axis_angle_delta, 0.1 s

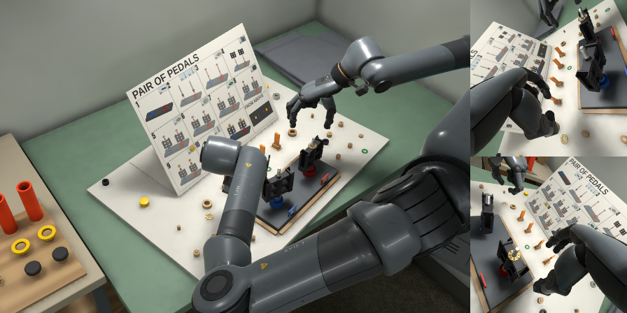R 487 -162 154, -5 9 -99, 85 53 0, 70, tips 17 6 124, 28 93 125, 6 92 124, -13 40 66. L 526 108 123, 7 2 -100, -52 85 -2, 12, tips 17 -27 108, 26 -66 110, 6 -44 73, -13 -40 65. Base. Camera -31 740 1045, 46 -54 -71, -76 -66 0

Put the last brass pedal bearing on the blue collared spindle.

right position: 3.3 -4.3 -0.8; rotation: -0.36 -0.08 -0.93 1.6; gripper: 4.8; thumb: 0.0 1.2 0.0; index: -0.1 -1.2 0.0; middle: 0.0 -1.2 0.0; ring: 0.0 0.0 0.0
left position: 0.7 1.1 -1.4; rotation: -0.01 -0.08 -1.00 9.6; gripper: 1.8; thumb: 0.0 0.4 0.0; index: 0.1 -0.4 0.0; middle: 0.0 0.0 0.1; ring: 0.0 0.0 0.1
base: 0.0 0.0 0.0
